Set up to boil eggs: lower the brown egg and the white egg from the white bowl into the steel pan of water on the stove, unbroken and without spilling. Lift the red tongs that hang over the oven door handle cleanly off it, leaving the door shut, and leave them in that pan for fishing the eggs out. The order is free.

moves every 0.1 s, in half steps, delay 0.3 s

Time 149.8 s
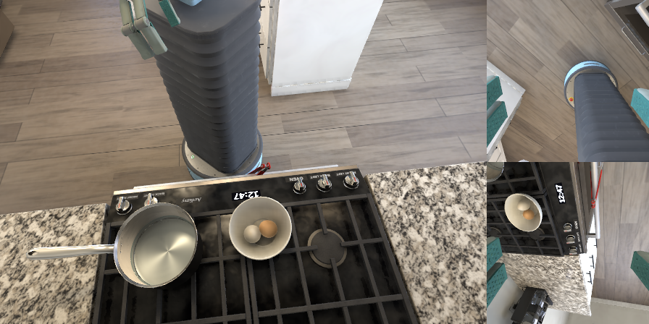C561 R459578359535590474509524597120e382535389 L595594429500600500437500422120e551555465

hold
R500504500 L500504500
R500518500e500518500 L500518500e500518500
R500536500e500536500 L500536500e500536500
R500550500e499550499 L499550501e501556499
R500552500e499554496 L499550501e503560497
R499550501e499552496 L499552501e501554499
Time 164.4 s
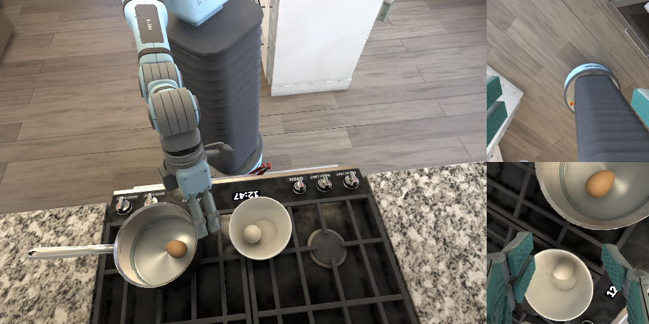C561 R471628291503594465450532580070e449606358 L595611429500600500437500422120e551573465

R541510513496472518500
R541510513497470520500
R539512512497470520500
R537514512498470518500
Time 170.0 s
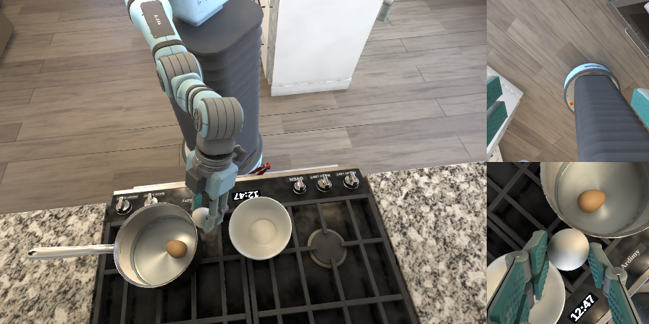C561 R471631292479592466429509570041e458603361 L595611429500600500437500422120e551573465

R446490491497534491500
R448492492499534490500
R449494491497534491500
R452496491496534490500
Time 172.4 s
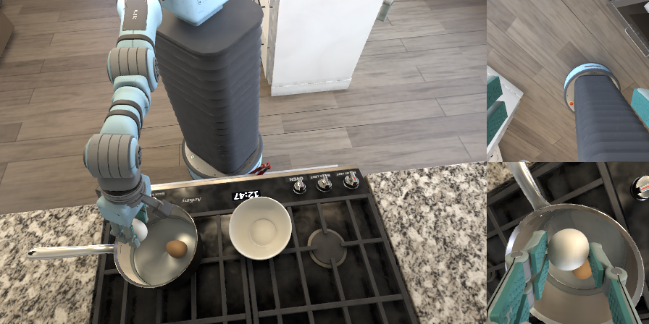C561 R437637286481596482530524592041e439595355 L595611429500600500437500422120e551573465

R499546501
R499534501
R499528499
R499526499
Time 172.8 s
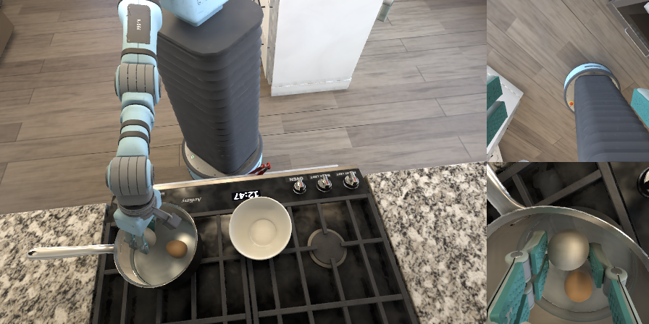C561 R436651286480596482533524591041e437604355 L595611429500600500437500422120e551573465

R500514500
R500502500500500500513
hold
hold
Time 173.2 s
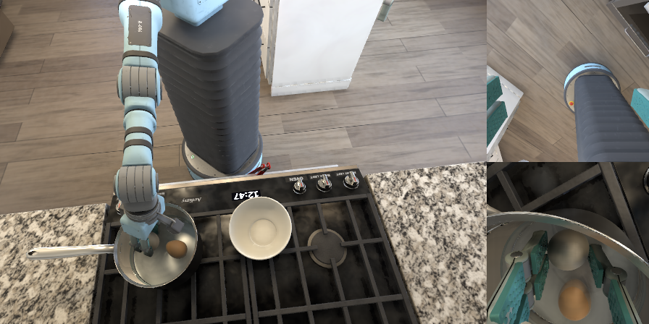C561 R436659286480596482533524591041e437606356 L595611429500600500437500422120e551573465

hold
R500500500
hold
hold
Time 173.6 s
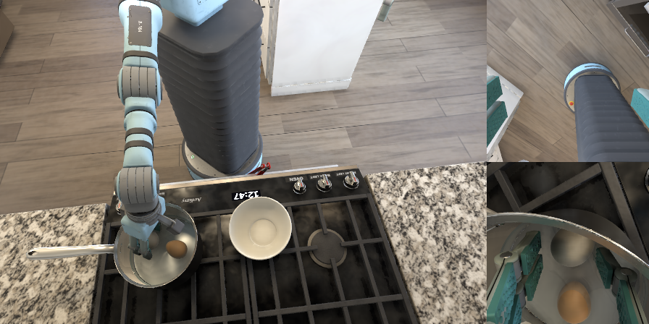C561 R436660286481596482533524591054e437606356 L595611429500600500437500422120e551573465

hold
R501478501
R503454503499500499500
R503436503
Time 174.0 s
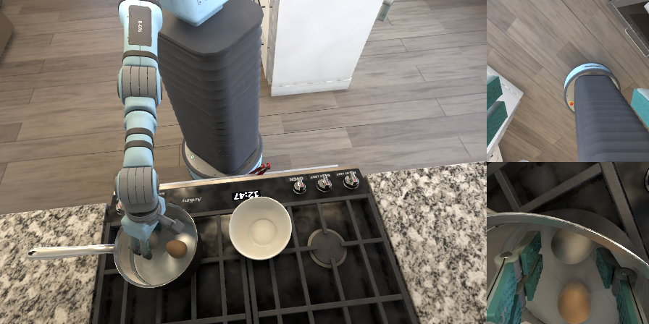C561 R436660286481596482533524591054e438606356 L595611429500600500437500422120e551573465

R504424504
R508410506
R517402506501496504500
R542424506501482510500
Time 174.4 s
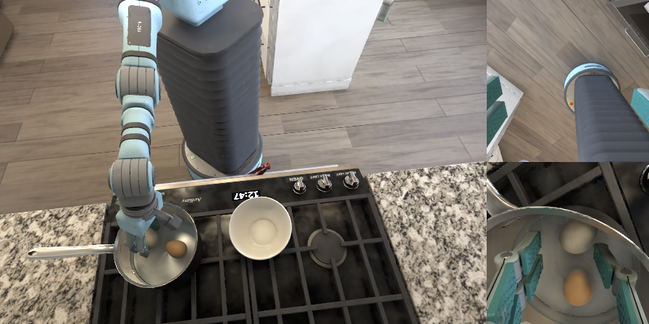C561 R437654286481596481533524591054e437605355 L595611429500600500437500422120e551573465

R568454506498472516500
R582470509498468518500
R582478515500468520500
R582482521501468521500
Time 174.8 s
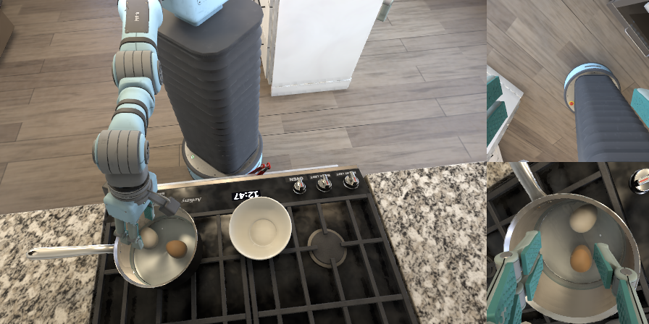C561 R441633287480596480527525593054e442595355 L595611429500600500437500422120e551573465

R578486525503468520516
R577492531504468521500
R576496535504468521500
R575500539505468520500
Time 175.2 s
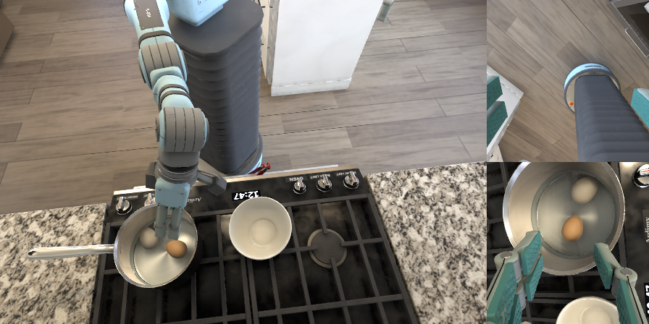C561 R459628290471592473500528596054e455594358 L596611429500600500437500422120e551573465

R573504543508470520500
R570508546510470521500
R566510547508470520500
R565516549510470518500
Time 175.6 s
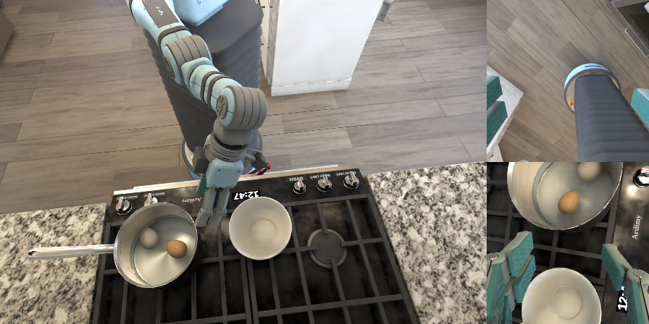C561 R476627297464588468473523593070e467595364 L595611429500600500437500422120e551573465

R562522552511470520500
R556524554511472520500
R553528554513472519500
R550532554515472519500
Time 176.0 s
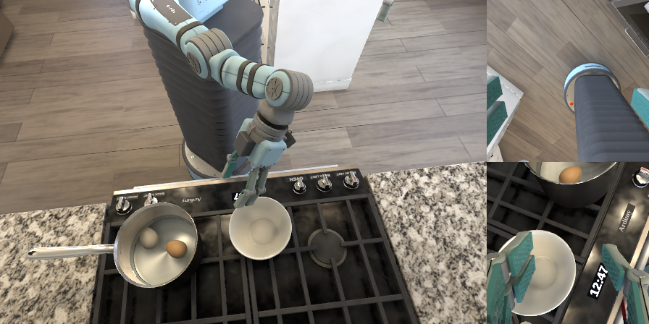C561 R491629307458584464449511585070e477597372 L596611429500600500437500422120e551573465

R546536556515472519500
R545540557515470519500
R540544556515470519500
R535548556515472516500
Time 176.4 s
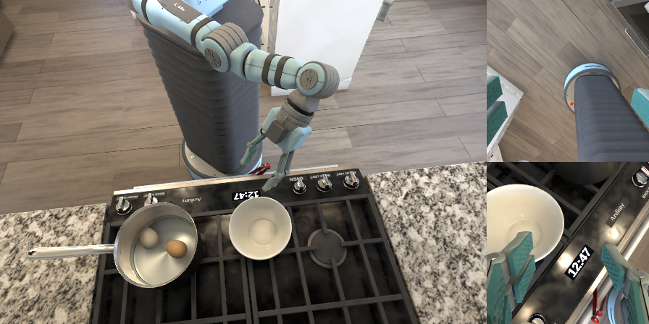C561 R503635319454580462431494572070e485600380 L596611429500600500437500422120e551573465

R532550553517472514500
R526556553518472516500
R522558551518472516500
R518562550518472513500
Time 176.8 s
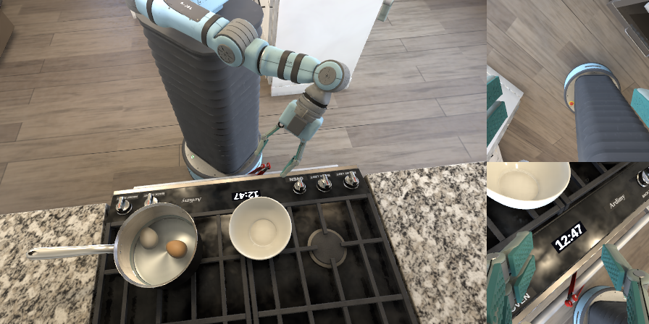C561 R512645332451577460419476553070e490605388 L596611429500600500437500422120e551573465

R515564547518472513500
R511570545521470513500
R507570544520470512500
R502568540518472510500
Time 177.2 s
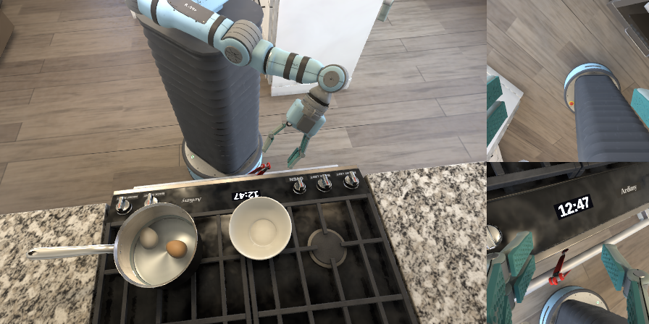C561 R517656342450577460414462533070e493611395 L596611429500600500437500422120e551573465

R498562533517476509500
R497550525514482506500
R498534518510488504500
R498518510
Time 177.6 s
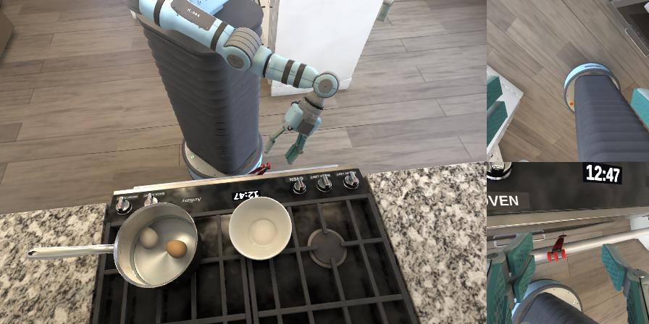C561 R519673353452578460414449504070e493619401 L596611429500600500437500422120e551573465

hold
hold
hold
R492514497500498500486
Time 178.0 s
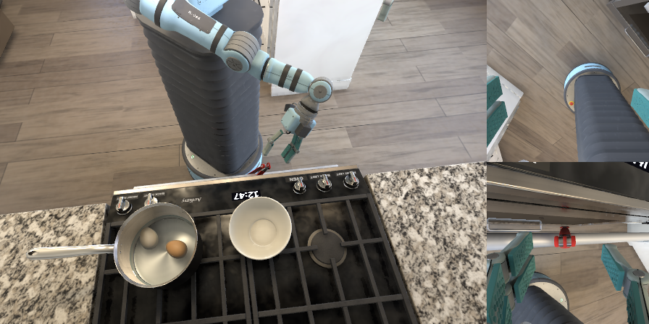C561 R518681357452579461417445492070e492623403 L596611429500600500437500422120e551573465

R483530497
R477538497
R475540494
R477536491499498501500
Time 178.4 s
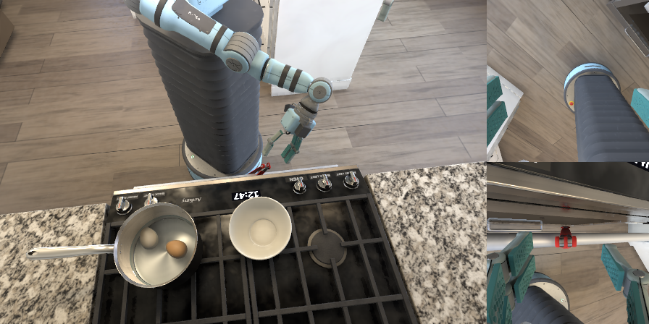C561 R518682357453579461416446492070e491625403 L596611429500600500437500422120e551573465

R483528491
R485524490500500500500
R487520490
R492512494
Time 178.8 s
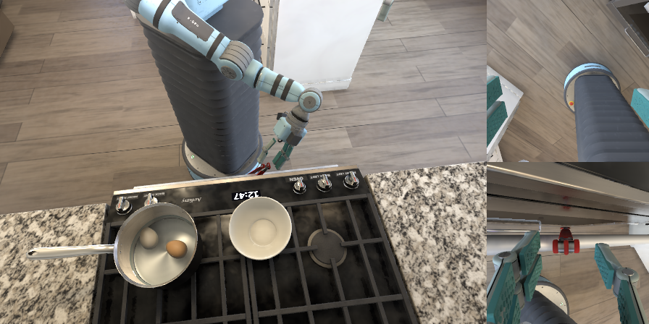C561 R513691355453578460417445491056e487631404 L595611429500600500437500422120e551573465

hold
hold
hold
R501500501500500500460
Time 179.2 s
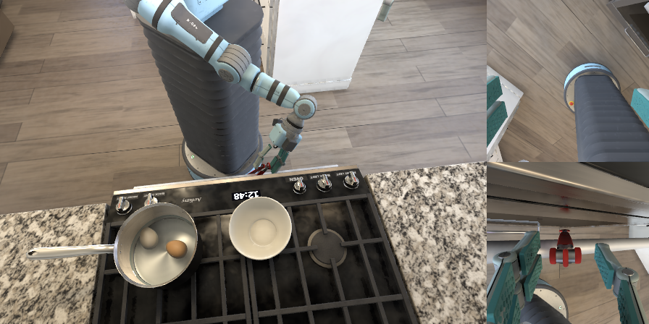C561 R510695353452578460417445491056e486633402 L596611429500600500437500422120e551573465

R500500500500500500460
R500500500500500500460
R500500500500500500460
R500498500500500500470
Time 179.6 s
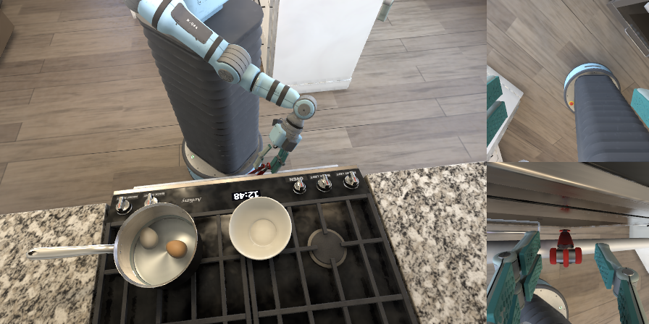C561 R510695353452578460417445491056e486633402 L596611429500600500437500422120e551573465

hold
hold
hold
hold
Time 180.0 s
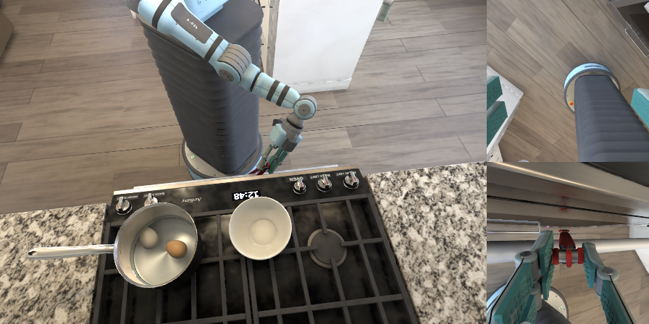C561 R510695353452578460417445491029e486632402 L596611429500600500437500422120e551573465

hold
hold
hold
R510480502
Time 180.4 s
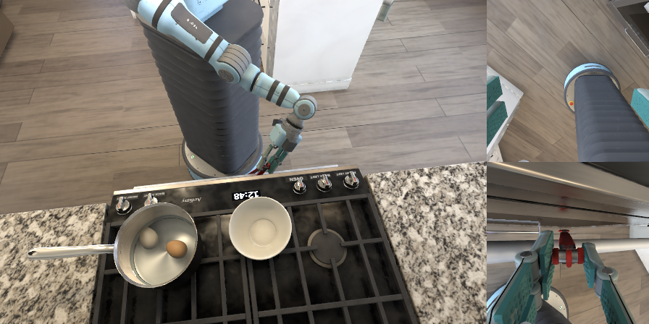C561 R510695353453578460417445491029e486632402 L595611429500600500437500422120e551573465

R521462504
R535442505499498499500
R537442506501498493500
R541434505503496483500
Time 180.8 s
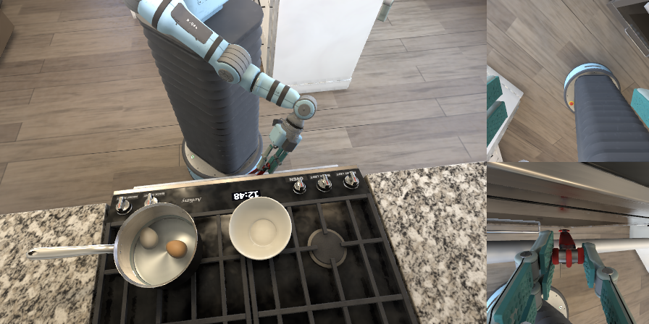C561 R510695353453579460417445491029e486632402 L595611429500600500437500422120e551573465

R545428503503494477500
R545428503504494476500
R547426502504492476500
R549424502506492475500
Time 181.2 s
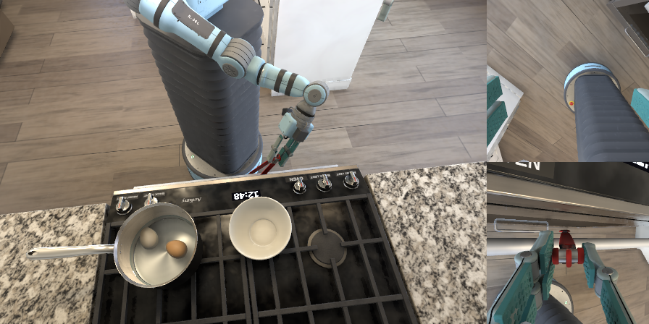C561 R519681354459583461413452488029e489629403 L596611430500600500437500422120e551573465

R549424505506492475500
R549424505506492475500
R548426503506494475500
R549424502506494475500
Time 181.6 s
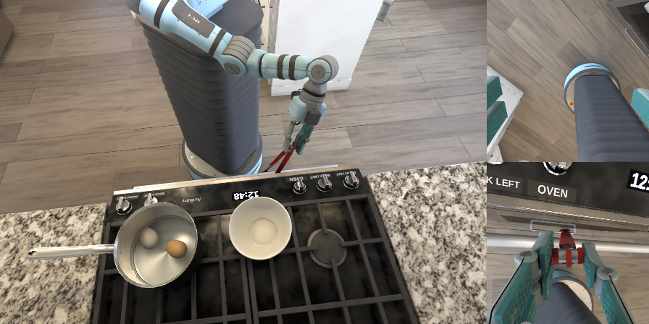C561 R530665355478590463406470482029e490627404 L595611429500600500437500422120e551573465

R549424502505492473500
R549426502505492473500
R549424502506494475500
R549422502506494475500
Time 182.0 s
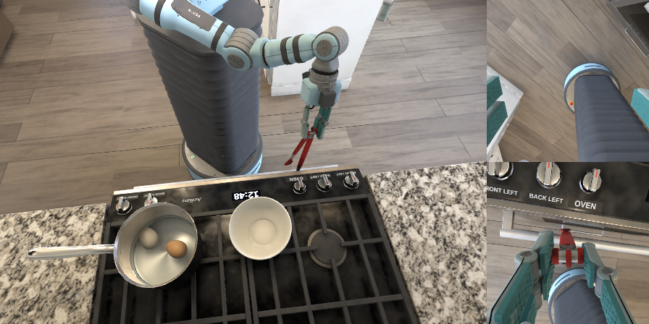C561 R541649356498595468404490476029e493618401 L596611429500600500437500422120e551573465

R548424503505492473500
R548422503505492470500
R548422503503492472500
R540422500493488479500
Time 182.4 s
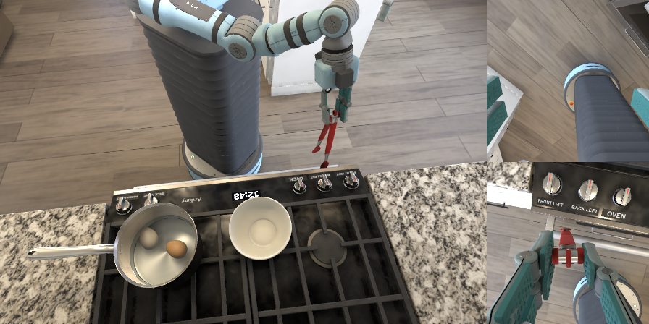C561 R552632357518594473405510471028e495607397 L596611429500600500437500422120e551573465

R528424497482484484500
R513436496473480490500
R501444493469480494500
R493454490469482500500
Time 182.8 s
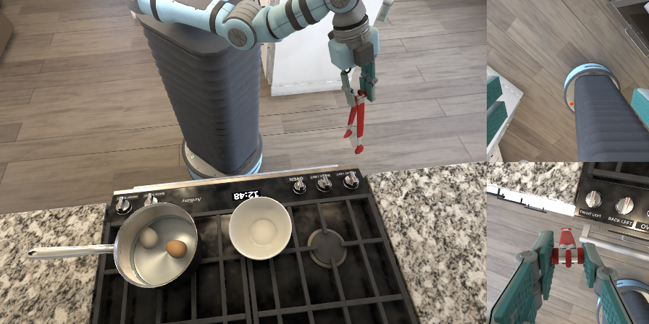C561 R562615357537589475411527464028e495597395 L596611429500600500437500422120e551573465

R487458487467484504500
R479460484469484508500
R472464483469486511500
R466468480469488514500
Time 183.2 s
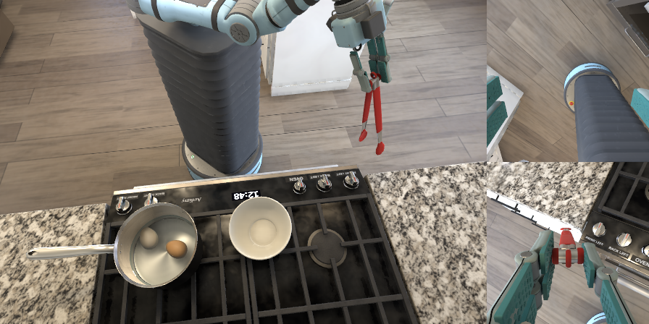C561 R563603356546581463419521446028e496597397 L596611429500600500437500422120e551573465

R461474477470490518500
R452480474471494522500
R447484471471496525500
R442490470474498528500
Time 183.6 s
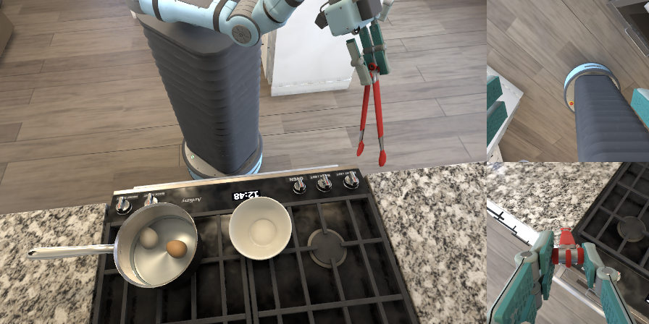C561 R557595352545573449425499434028e497599399 L596611429500600500437500422120e551573465

R437496470477502528500
R432502468478504529500
R431506467481506532500
R430510465483508534500
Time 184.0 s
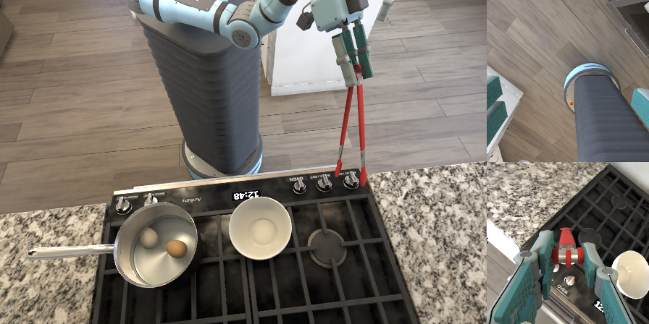C561 R546591346534568435431472434028e497602399 L596611429500600500437500422120e551573465

R427514465483510534500
R425514467483512534500
R425516467484514532500
R425520467485516534500
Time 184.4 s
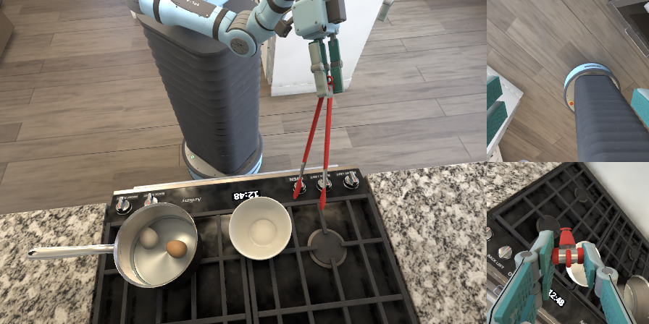C561 R531592339517563424438447442028e496607399 L596611429500600500437500422120e551573465

R425522467487516532500
R425524467487518532500
R427524468488518534500
R432522471490518532500
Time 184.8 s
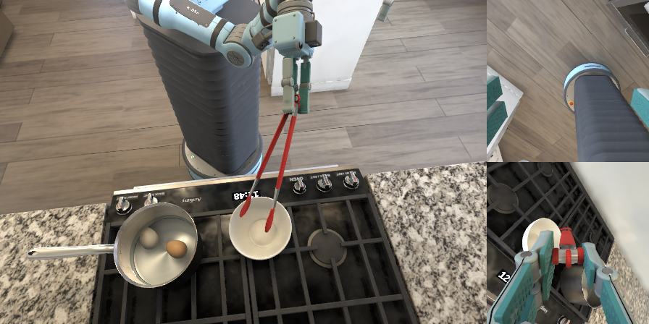C561 R515595331495555417449427455028e493615398 L596611429500600500437500422120e551573465

R438520474490516527500
R452516480493512521500
R468512487494508514500
R483506494
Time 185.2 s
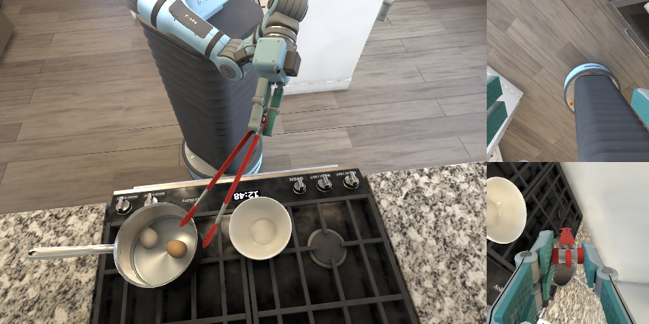C561 R500601324472543414464413467028e488624395 L596611429500600500437500422120e551573465

R494500500500502503500
hold
R500498500499500501500
R500500500
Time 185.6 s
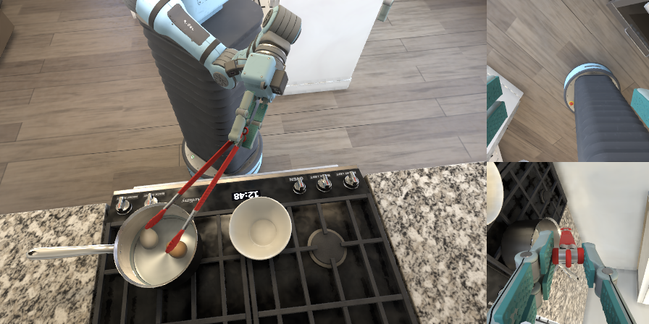C561 R492603321463536414471408473028e484629394 L595611429500600500437500422120e551573465

hold
hold
hold
R484508498501496499500
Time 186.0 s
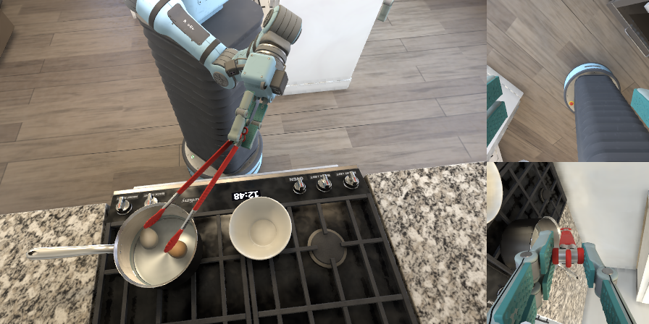C561 R492603321462536415472408473028e484629394 L596611429500600500437500422120e551573465

R469518494504494496500
R460524491507494493500
R458524488507494493500
R458524488506494494500
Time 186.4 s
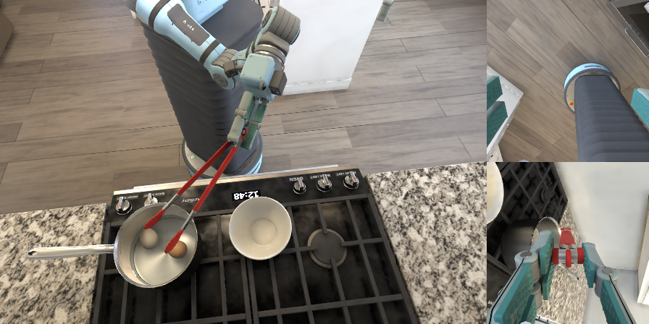C561 R491604321464537414472408472028e483630393 L596611429500600500437500422120e551573465

R460526491507494496500
R465524493507496496500
R468524490507496496500
R472526488506496497500
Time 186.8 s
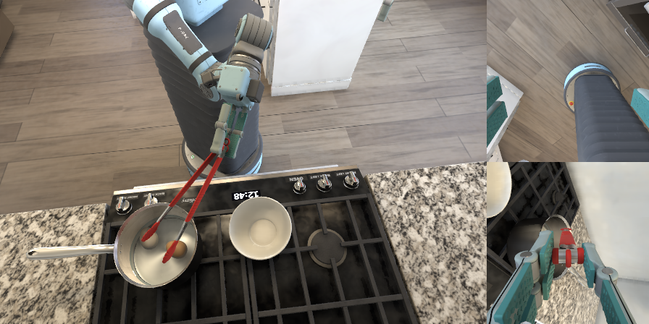C561 R483609319471543415468412466028e474636387 L595611429500600500437500422120e551573465

R477524488503498497500
R485522490501500499500
R489520491503502500500
R490520490501502499500
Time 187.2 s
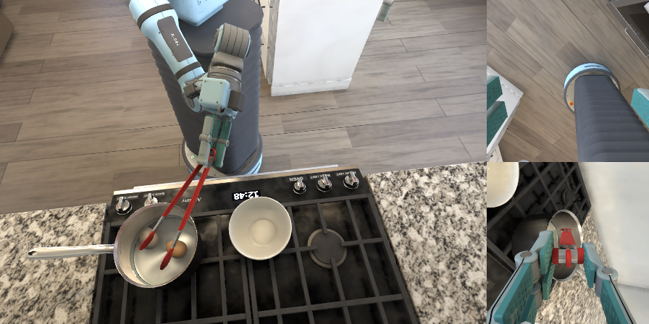C561 R475616316478550416466415459028e462639380 L596611429500600500437500422120e551573465

R492520489501500499500
R490522490
R490520490501500499500
R490520490501500499500
